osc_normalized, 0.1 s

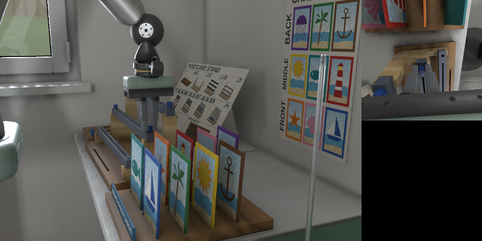R 448 -172 149, 0 0 -100, -100 -5 0, 12. Base. Camera 226 -974 348, 35 91 -22, 93 -35 0

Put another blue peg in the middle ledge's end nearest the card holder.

[0.000, 0.000, -0.009, 0.000, 0.000, 0.000, 1.00, 0.000, 0.000, 0.000]
